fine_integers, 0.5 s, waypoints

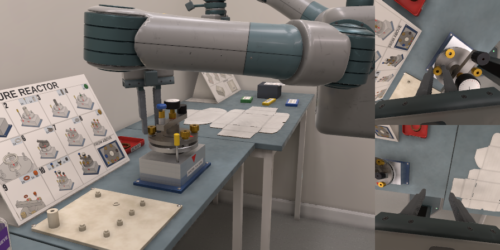R 474 -133 268, 0 0 -100, 0 -100 0, 70. L 537 188 138, -2 -1 -100, -74 -68 2, 24. Base. Camera 42 1028 414, 40 -88 -27, -91 -41 -2
47351,-13285,26833,31401,16,27,7043,53672,18829,13838,28638,-12556,-283,2434,0,0,0

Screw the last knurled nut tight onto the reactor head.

47365,-13279,26821,31390,15,28,7043,53617,18821,13834,31204,-1481,-440,3934,0,1,-3
